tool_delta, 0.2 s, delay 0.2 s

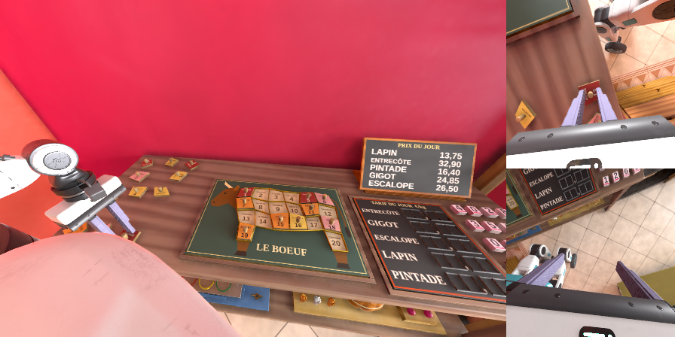R 465 198 -96, 0 100 0, 81 0 -59, 128. L -363 440 261, 9 100 -3, -30 -1 -95, 28. Base. Head 36 38. Camera 467, 0 62 79, 100 0 0

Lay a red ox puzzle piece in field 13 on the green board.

L500500500500500500472 B500500500 E499500
